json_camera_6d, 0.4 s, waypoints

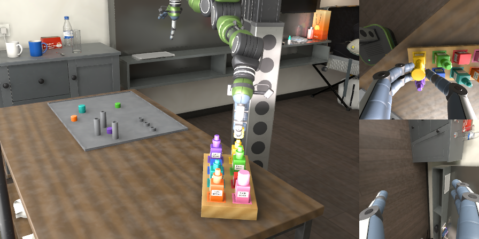R -71 -507 2137, -34 52 78, -39 -84 39, 126, tips 0 -75 146, 12 74 147, -12 74 147. L 174 27 1142, -2 92 39, -21 37 -90, 19, tips 0 19 145, 12 -17 146, -12 -18 147. Base. Camera 574, 2 -93 -36
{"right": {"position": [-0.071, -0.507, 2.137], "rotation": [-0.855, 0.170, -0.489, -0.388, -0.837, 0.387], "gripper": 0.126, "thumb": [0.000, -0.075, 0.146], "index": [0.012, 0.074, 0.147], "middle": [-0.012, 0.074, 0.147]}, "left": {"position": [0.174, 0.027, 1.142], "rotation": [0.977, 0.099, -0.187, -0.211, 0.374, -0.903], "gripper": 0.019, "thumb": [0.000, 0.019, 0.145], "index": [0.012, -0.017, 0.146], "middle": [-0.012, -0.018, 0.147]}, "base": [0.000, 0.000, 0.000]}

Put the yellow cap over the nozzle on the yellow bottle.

{"right": {"position": [-0.071, -0.507, 2.137], "rotation": [-0.848, 0.181, -0.498, -0.403, -0.832, 0.383], "gripper": 0.126, "thumb": [0.000, -0.075, 0.146], "index": [0.012, 0.074, 0.147], "middle": [-0.012, 0.074, 0.147]}, "left": {"position": [0.173, 0.037, 1.146], "rotation": [0.977, 0.099, -0.188, -0.211, 0.369, -0.905], "gripper": 0.004, "thumb": [0.000, 0.010, 0.142], "index": [0.012, -0.011, 0.144], "middle": [-0.012, -0.009, 0.144]}, "base": [0.001, 0.000, 0.000]}
